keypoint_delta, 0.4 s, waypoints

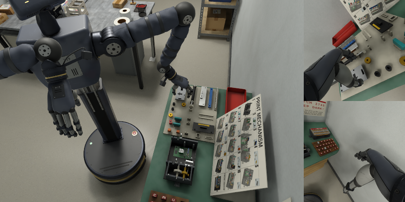R -283 544 373, 0 100 0, 22 0 -98, 96, tips 15 -12 123, 21 106 124, 4 106 125, -13 107 122, -28 104 102. L 105 961 792, 2 100 -1, -97 2 26, 68, tips 15 -6 124, 24 -88 125, 6 -89 125, -10 -41 66, -21 -39 60. Base. Camera 1020, -6 79 62, 100 8 0

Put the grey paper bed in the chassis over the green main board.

R500500500499499501499499501t500500500 L505520545500500501500501501t500500500i500500500m500500500r500500500l500500500 B500500500
